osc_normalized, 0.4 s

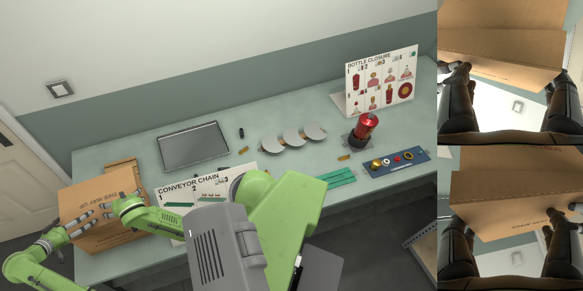R 572 -114 275, 63 -24 -74, 54 82 20, 126, tips 19 -76 146, 18 70 148, -18 70 148, -18 -76 146. L 693 14 266, 18 -78 -60, 84 44 -31, 126, tips 18 75 146, 18 -74 147, -18 -74 147, -18 74 146. Base. Camera -14 137 1297, 29 -50 -82, -91 -42 -6

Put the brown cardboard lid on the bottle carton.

[0.005, -0.030, -0.060, 0.074, 0.019, 0.000, -0.82, 0.000, 0.000, 0.000, 0.000, 0.000, 0.000, 0.000, 0.000, 0.000, 0.000, 0.000, 0.000, 0.009, -0.053, -0.040, 0.107, 0.022, -0.010, -0.89, 0.000, 0.000, 0.000, 0.000, 0.000, 0.000, 0.000, 0.000, 0.000, 0.000, 0.000, 0.000, 0.000, 0.000, 0.000]
